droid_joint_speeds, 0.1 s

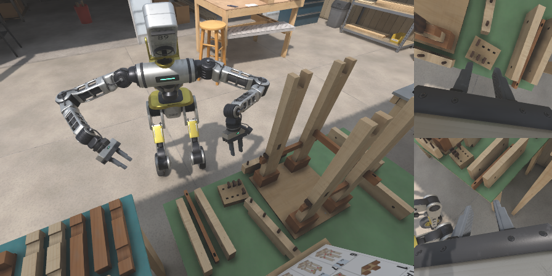R joints 19 76 -30 113 -72 49 -51, 418 -249 314, 32 66 -68, 91 -41 2, 39. L joints 70 59 -72 113 63 -87 72, 472 275 328, 33 9 -94, 35 -94 3, 38. Torso joints 251. Base. Camera 1086 5 1077, -69 14 -71, 21 98 -1

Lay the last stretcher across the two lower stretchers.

[0.00, 0.00, 0.00, 0.00, 0.00, 0.00, 0.00, 0.65, 0.00, 0.00, 0.00, 0.00, 0.00, 0.00, 0.00, 0.65, 0.000, 0.000, 0.000, -0.54]
